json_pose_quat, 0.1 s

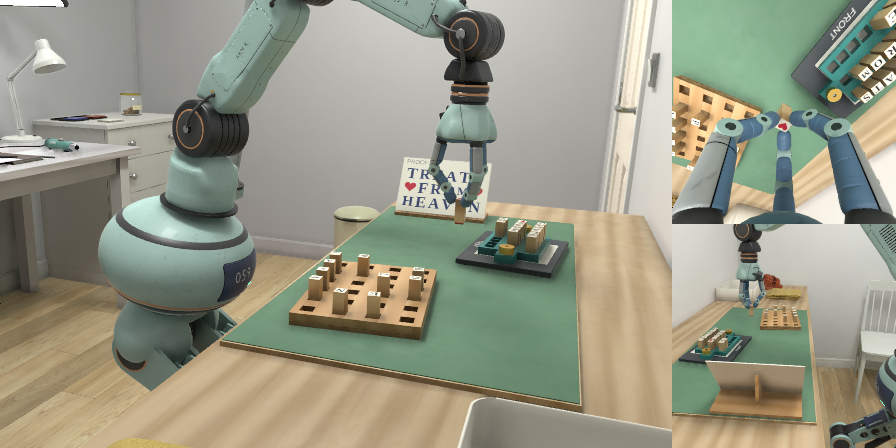R 508 -149 137, 0 0 -100, 100 4 0, 16, tips 0 -15 146, 14 8 146, -15 9 147. Base. Camera 652 -1195 345, -31 92 -24, 94 33 3
{"arm": {"position": [0.508, -0.149, 0.137], "rotation": [0.001, -0.694, -0.720, 0.002], "gripper": 0.016, "thumb": [0.000, -0.015, 0.146], "index": [0.014, 0.008, 0.146], "middle": [-0.015, 0.009, 0.147]}, "base": [0.000, 0.000, 0.000]}

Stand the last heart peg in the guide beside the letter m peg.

{"arm": {"position": [0.532, -0.123, 0.137], "rotation": [0.002, -0.524, -0.852, -0.001], "gripper": 0.001, "thumb": [0.000, -0.012, 0.145], "index": [0.010, 0.007, 0.145], "middle": [-0.010, 0.005, 0.145]}}
